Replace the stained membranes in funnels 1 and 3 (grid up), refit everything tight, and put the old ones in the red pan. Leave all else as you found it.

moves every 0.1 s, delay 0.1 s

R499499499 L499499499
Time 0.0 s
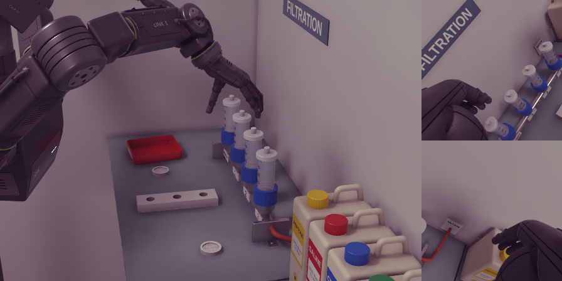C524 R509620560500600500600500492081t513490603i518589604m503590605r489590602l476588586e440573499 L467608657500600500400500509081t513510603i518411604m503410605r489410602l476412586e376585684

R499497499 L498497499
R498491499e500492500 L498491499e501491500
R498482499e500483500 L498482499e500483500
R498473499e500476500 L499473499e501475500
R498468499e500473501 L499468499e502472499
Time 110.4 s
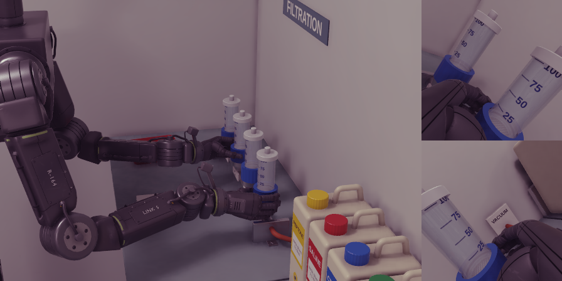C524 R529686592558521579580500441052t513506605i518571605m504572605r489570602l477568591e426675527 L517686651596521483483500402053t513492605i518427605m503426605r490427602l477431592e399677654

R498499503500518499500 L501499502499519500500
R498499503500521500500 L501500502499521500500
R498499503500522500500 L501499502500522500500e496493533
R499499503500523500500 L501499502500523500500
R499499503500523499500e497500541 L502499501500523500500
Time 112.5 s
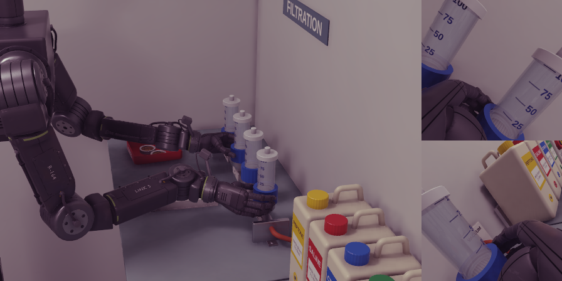C524 R529686592588521543544500410061t512502604i518575605m504576606r489574603l477572592e419677552 L516686652577521440438500421061t513497605i518424606m503424605r489423602l477427592e397671678

R479498490t501493500m500508500 L482499513t499509499m500491500
R471495486t500498500m500503500l500506497 L475496519t499503500i500497500m500497500l499494497
R463490482e468505479 L468490524m500502500r500499500l500497499e468495517
R457484479e463504476 L462483528r500501500l500499500
R456479479e466502471 L461479533r500501500l501500500
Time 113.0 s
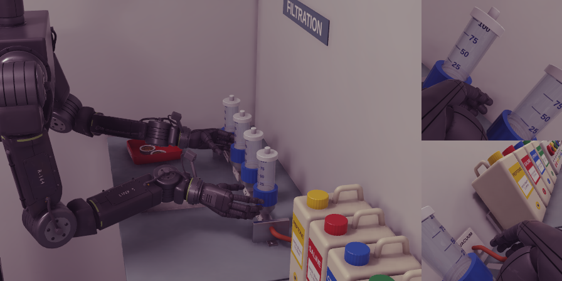C524 R518685587588521543544500410078t513494604i518584606m504585606r489584602l477583588e410679548 L508685658576521439438499422076t512507604i518415605m503422607r489414602l476416588e389670683

R458477482e473499467 L463477535m500491498l500499500
R468481488e482498472 L472482527m500490498
R482489493 L485489515m500490498r500499500
Lm500498500
L498497499m500502500
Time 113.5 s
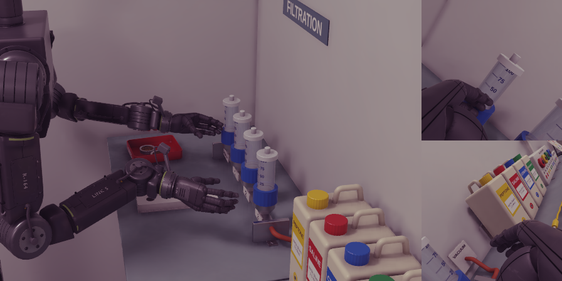C524 R505678581588522543544500410078t513494604i518584606m504585606r489584602l477583589e400679536 L496678669577521440438499421080t512507604i518415605m503412604r489415602l476415588e376663693

Lm500503501
R498499499
hold
hold
hold
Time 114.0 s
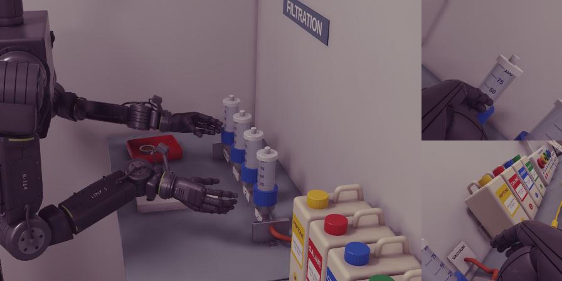C524 R505677581588521543544500410078t513494604i518584606m504585606r489584602l477583589e399679536 L495678669577521440438499421079t512507604i518415605m503415605r489415602l476415588e375663693

hold
hold
hold
hold
hold
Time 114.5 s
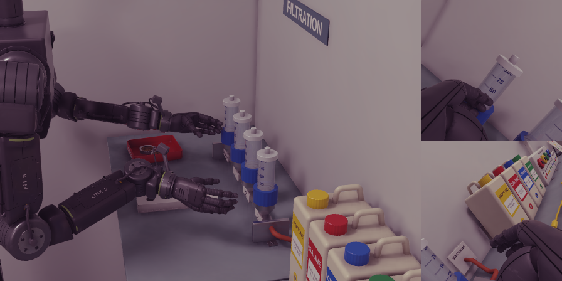C524 R505677581588521543544500410078t513494604i518584606m504585606r489584602l477583589e399679536 L496678668577521440438499421079t512507604i518415605m503415605r489415602l476415588e375663693

hold
hold
hold
hold
hold
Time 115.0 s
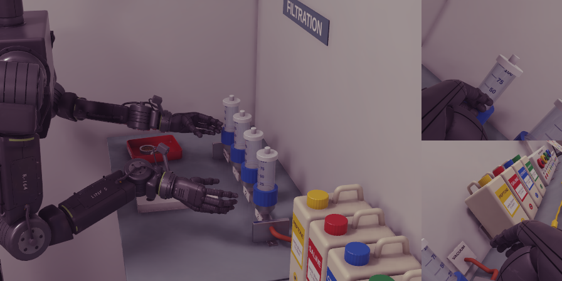C524 R505677581588521543544500410078t513494604i518584606m504585606r489584602l477583589e399679536 L496678668577521440438499421079t512507604i518415605m503415605r489415602l476415588e375663693

done
